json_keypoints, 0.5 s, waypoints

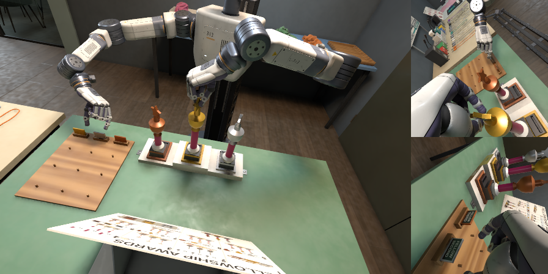R 656 -238 869, 54 19 -82, -33 94 0, 38, tips 15 10 124, 15 83 126, 6 44 74, -10 40 66, -21 39 59. L 553 135 1078, 0 0 -100, -37 93 0, 0, tips 5 -39 122, 18 -55 124, 6 -44 67, -9 -40 59, -21 -40 54. Base. Camera 1009 351 1417, -67 -26 -69, -46 88 12
{"right": {"points": [591.4, -261.0, 967.4, 665.5, -265.3, 868.7, 646.2, -210.7, 868.8], "thumb": [15.0, 10.3, 124.4], "index": [14.7, 82.9, 125.6], "middle": [6.1, 43.5, 74.1], "ring": [-9.6, 40.2, 66.0], "little": [-21.0, 39.3, 59.5]}, "left": {"points": [552.5, 134.2, 1198.3, 549.2, 144.0, 1078.4, 556.5, 125.4, 1078.3], "thumb": [4.8, -39.4, 122.3], "index": [17.7, -55.2, 123.8], "middle": [6.5, -43.6, 66.7], "ring": [-9.4, -39.9, 59.3], "little": [-21.3, -39.9, 53.8]}, "base": [0.0, 0.0, 0.000]}

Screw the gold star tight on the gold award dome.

{"right": {"points": [590.4, -261.7, 967.9, 664.6, -266.0, 869.3, 645.2, -211.3, 869.4], "thumb": [14.6, 10.2, 124.4], "index": [14.7, 83.1, 125.7], "middle": [6.1, 43.5, 74.0], "ring": [-9.6, 40.3, 65.3], "little": [-21.5, 39.4, 59.1]}, "left": {"points": [552.3, 133.8, 1215.8, 538.7, 140.6, 1095.8, 565.3, 126.1, 1095.8], "thumb": [13.1, -28.6, 124.0], "index": [14.8, -64.1, 125.0], "middle": [6.5, -43.6, 69.3], "ring": [-9.9, -40.3, 64.3], "little": [-20.8, -38.3, 57.3]}}
